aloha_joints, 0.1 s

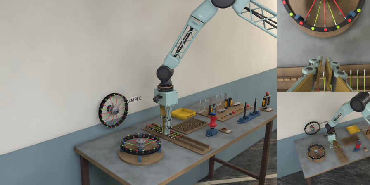R joints 11 54 96 -1 31 -48, 833 -154 86, -3 -1 -100, 63 -78 -1, 10. Torso joints 260. Base. Camera 802 1319 733, 12 -95 -28, -99 -12 0
[0.185, 0.950, 1.671, -0.023, 0.549, -0.842, 0.06, 0.260, 0.000, 0.000, 0.000]

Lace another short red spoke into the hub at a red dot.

[0.181, 0.950, 1.740, -0.065, 0.474, -0.962, 0.06, 0.260, 0.000, 0.000, 0.000]
